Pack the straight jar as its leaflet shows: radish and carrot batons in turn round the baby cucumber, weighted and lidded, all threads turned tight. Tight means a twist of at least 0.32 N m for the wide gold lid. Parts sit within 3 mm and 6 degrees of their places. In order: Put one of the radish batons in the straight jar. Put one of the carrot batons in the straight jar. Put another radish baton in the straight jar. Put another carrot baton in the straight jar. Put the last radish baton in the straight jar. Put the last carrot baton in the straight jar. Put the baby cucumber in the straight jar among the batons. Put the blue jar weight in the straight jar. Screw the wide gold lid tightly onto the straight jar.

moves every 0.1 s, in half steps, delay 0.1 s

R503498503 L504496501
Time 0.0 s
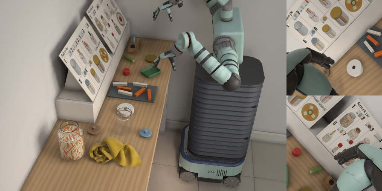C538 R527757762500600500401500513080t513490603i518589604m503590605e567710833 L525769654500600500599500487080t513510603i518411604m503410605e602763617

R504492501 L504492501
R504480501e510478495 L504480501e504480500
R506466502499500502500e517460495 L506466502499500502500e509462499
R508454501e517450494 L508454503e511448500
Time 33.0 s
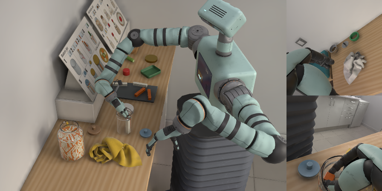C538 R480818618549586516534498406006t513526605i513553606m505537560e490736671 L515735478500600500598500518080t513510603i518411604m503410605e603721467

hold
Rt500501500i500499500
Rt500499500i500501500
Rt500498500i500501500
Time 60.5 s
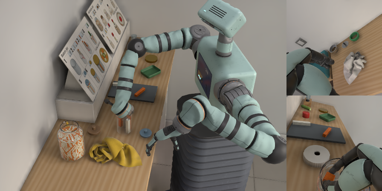C538 R471817620464587532565499576006t513526604i513553605m505537561e491729635 L515735478500600500598500518080t513510603i518411604m503410605e603721467

hold
hold
hold
hold
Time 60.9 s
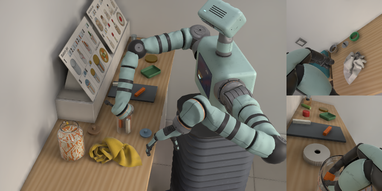C538 R471818620464587532565499576006t513526604i513553605m505537561e491731635 L515735478500600500598500518080t513510603i518411604m503410605e603721467

hold
R502496505
hold
hold
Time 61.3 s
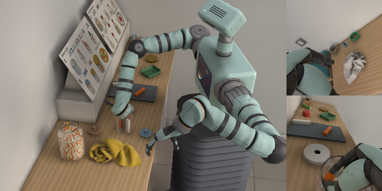C538 R471818620463588532565499576006t513526604i513553605m505537561e491730635 L515735478500600500598500518080t513510603i518411604m503410605e603721467

hold
Rt500501500i500499500
Rt500501500i500499500
Rt500499500i500501500
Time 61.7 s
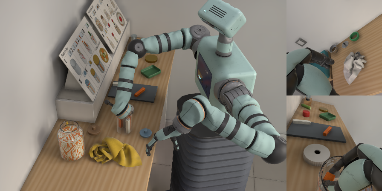C538 R471818620464587532565499576007t512526605i513553605m505537561e491730635 L515735478500600500598500518080t513510603i518411604m503410605e603721467

Rt500498500i500502500
hold
hold
hold
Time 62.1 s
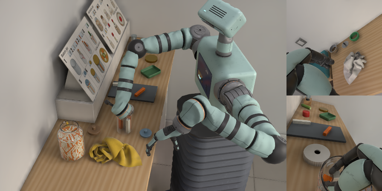C538 R471818620464587532565499576008t512525605i513554605m505537561e491730635 L515735478500600500598500518080t513510603i518411604m503410605e603721467

hold
Ri500502500
hold
hold
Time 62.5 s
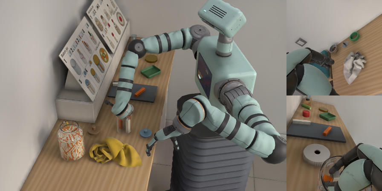C538 R471818620464587532565499576008t512525604i513554605m505537561e491730635 L515735478500600500598500518080t513510603i518411604m503410605e603721467

R501492503t500498500
R504484501i499503500
R506470500
R507456498
R508446496t501500500i500499500m500500501
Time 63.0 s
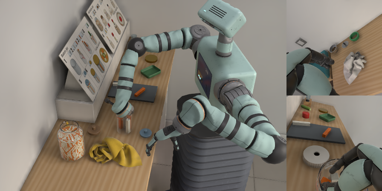C538 R472813620463587532564499576011t512523605i512556605m505537561e491725636 L515735478500600500598500518080t513510603i518411604m503410605e603721467

R508444496
R506452496t500501500
R505464498
R504480501
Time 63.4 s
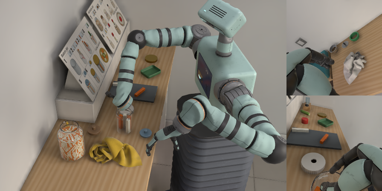C538 R473802618463587532564500576010t513523605i513556605m505537562e491717637 L515735478500600500598500518080t513510603i518411604m503410605e603721467

hold
R501498503
hold
hold
B492495501
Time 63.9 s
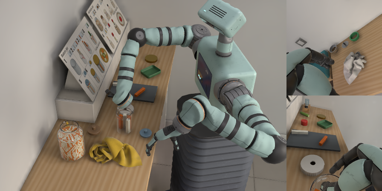C538 R473801618463587532565499576010t513524605i513555605m505537562e491717637 L515735478500600500598500518080t513510603i518411604m503410605e603721467

B479486502
B468479502
B463475502
B463475502
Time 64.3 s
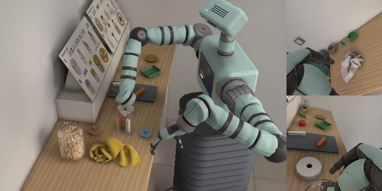C538 R481801625464587532564499577010t513524605i513555605m505537562e502716647 L523735485500600500598500518080t513510603i518411604m503410605e615722478

B470480502
B484489501
hold
hold
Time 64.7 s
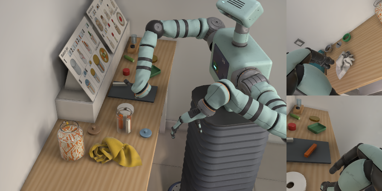C538 R493800637462587531564501577010t513524605i513555605m505537562e509717653 L537733498499600499598501518080t513510603i518411604m503410605e622721485

hold
hold
hold
hold
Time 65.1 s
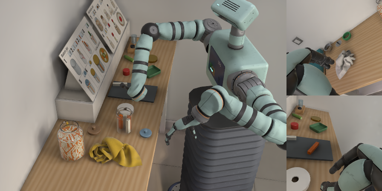C538 R490801633464587532564499577010t513524605i513555605m505537562e508716653 L532736493500600501598500519080t513510603i518411604m503410605e622721484

hold
hold
hold
R497500501t500499500
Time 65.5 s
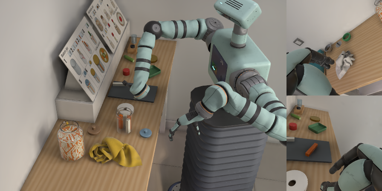C538 R491801635463587531564499577010t513524604i513555605m505537562e509717653 L534735495500600500598500518080t513510603i518411604m503410605e622721485

R498502523498496499500t500497500i500502500
R495506547497490497500
R488514572495484496500
R482522594496478494500
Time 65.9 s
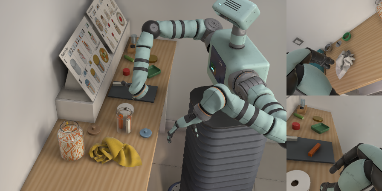C538 R489803641463589528560499580013t512521605i513557605m505537562e507715661 L533735494500600500598500518080t513510603i518411604m503410605e622721485

R478526605496474492500
R474528610496474492500
R474530612495472492500
R475528612495472492500
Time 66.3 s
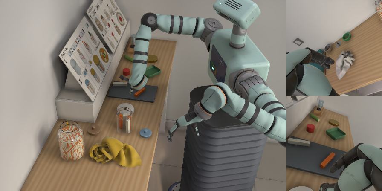C538 R483809664464591518543499590014t512521605i513557605m505537562e506714679 L533735495500600500598500518080t513510603i518411604m503410605e622721485

R477528615496472492500e512512594
R477528615499472491500e519526605
R477528615499472491500e525524599
R475528614498474493500
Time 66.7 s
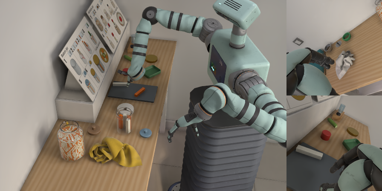C538 R478817688468594508522499598014t512521605i513557605m505537562e510718700 L533735495500600500598500518080t513510603i518411604m503410605e622721485

R476526606498474493500e530520569
R478522594498476493500e530520562
R483516575500482496500e524518545
R489510553501488498500
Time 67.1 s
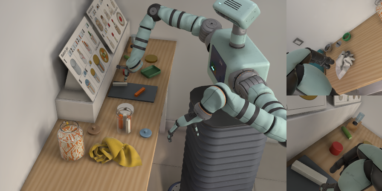C538 R473822708473596502505500600014t512521605i513557605m505537562e515721711 L533735495500600500598500518080t513510603i518411604m503410605e622721485

R494504528500494500500
hold
hold
hold
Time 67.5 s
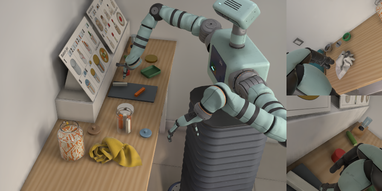C538 R471824715474597500499500600014t512521605i513557605m505537562e518722715 L533735495500600500598500518080t513510603i518411604m503410605e622721485

hold
R488504498
R472510494
R457518490
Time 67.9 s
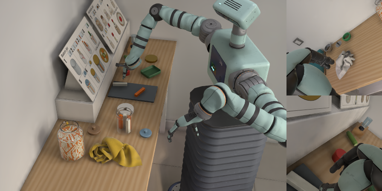C538 R469825715474597500499500600014t512521605i513557605m505537562e516724713 L534735495500600500598500518080t513510603i518411604m503410605e622721485

R447522487
R451524488
R461524490
R478526496
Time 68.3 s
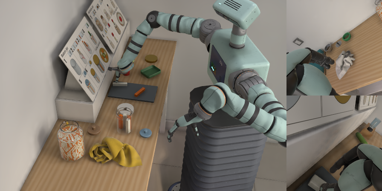C538 R458831712475597500500500600014t512521605i513557605m505537562e512733706 L533735495500600500598500518080t513510603i518411604m503410605e622721485

R492526499
R500522500
R501516503
R501508503
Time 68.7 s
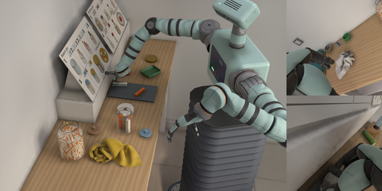C538 R456837711474597500500500600014t512521605i513557605m505537562e512739704 L533735495500600500598500518080t513510603i518411604m503410605e622721485

hold
hold
hold
R503500503498500499500t500503500i500497500
Rt500505500i500495500
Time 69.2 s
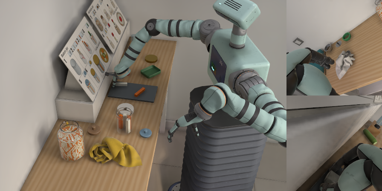C538 R456837711474597500500500600013t513521604i513557605m505537562e512739704 L533735495500600500598500518080t513510603i518411604m503410605e622721485

Rt500506500
Ri500495500
Rt499505500i500495500
Rt499501500i500499500
